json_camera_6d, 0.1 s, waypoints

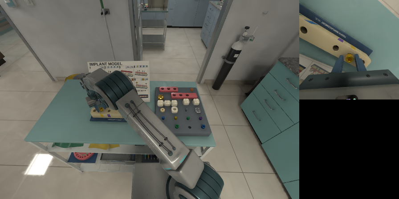R -316 60 824, 0 67 74, -82 43 -39, 33. Base. Camera 736, 0 -66 -75
{"arm": {"position": [-0.316, 0.060, 0.824], "rotation": [0.579, 0.605, -0.547, -0.816, 0.427, -0.390], "gripper": 0.033}, "base": [0.000, 0.000, 0.000]}

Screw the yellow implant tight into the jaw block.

{"arm": {"position": [-0.316, 0.060, 0.823], "rotation": [0.976, 0.160, -0.146, -0.216, 0.717, -0.663], "gripper": 0.033}, "base": [0.000, 0.000, 0.000]}
